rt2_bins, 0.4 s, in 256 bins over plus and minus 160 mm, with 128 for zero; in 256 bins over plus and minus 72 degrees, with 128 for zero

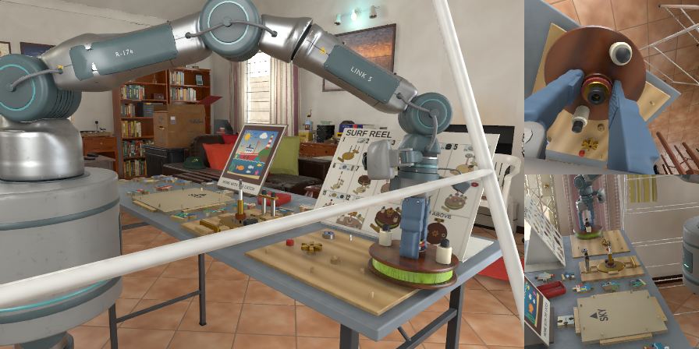R 561 -503 860, -9 -2 -100, -94 -34 9, 44. Base. Camera -56 -884 1111, 58 80 -16, 81 -59 1

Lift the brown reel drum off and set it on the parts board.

0 128 128 125 128 128 128 157 128 128 128
